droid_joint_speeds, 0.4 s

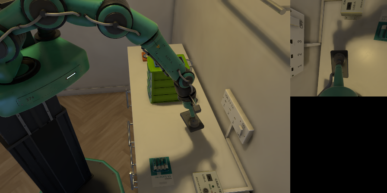R joints -50 64 29 51 -13 19 -86, 456 443 892, 25 18 -95, -49 -82 -29, 0. Torso joints 915. Camera 659 -143 1610, -46 56 -69, 77 63 -1

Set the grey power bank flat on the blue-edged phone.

[-0.08, -0.67, 0.15, 0.68, 0.23, -0.52, -0.76, 1.00, 0.000]
